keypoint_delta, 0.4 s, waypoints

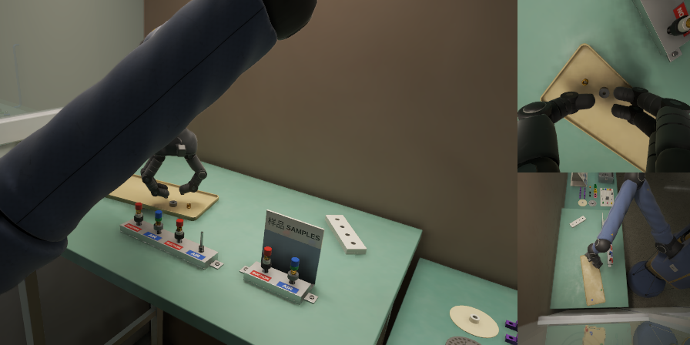R -176 461 956, 0 100 -1, -94 0 -33, 26, tips 0 -25 159, 15 24 160, -15 23 160. Base. Camera 501, 3 37 93, 100 -9 0

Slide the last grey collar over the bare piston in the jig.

R496520509495499500503500506t500499500i500501500m500499500 B500500500
